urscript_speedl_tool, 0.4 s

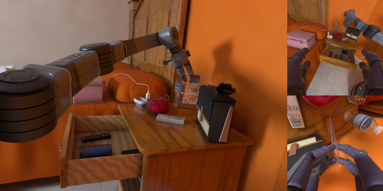R 263 149 1058, 53 78 31, 8 -42 91, 0, tips 22 -7 175, 22 11 176, -22 14 173, -22 -4 173. L -634 50 796, 83 38 41, 49 -12 -87, 151, tips 22 88 176, 22 -88 176, -22 -88 176, -22 88 176. Camera 552, 2 25 97, 100 -7 0

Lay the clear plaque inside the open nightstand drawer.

speedl(in_tool([-0.041, 0.045, -0.156, 0.00, 0.00, 0.00]), a=5) # right
rq_move(255) # right
set_thumb([0.000, 0.000, 0.000]) # right
set_index([0.000, 0.000, 0.000]) # right
set_middle([0.000, 0.000, 0.000]) # right
set_ring([0.000, 0.000, 0.000]) # right
speedl(in_tool([0.000, 0.000, 0.000, 0.00, 0.00, 0.00]), a=5) # left
rq_move(0) # left
set_thumb([0.000, 0.000, 0.000]) # left
set_index([0.000, 0.000, 0.000]) # left
set_middle([0.000, 0.000, 0.000]) # left
set_ring([0.000, 0.000, 0.000]) # left
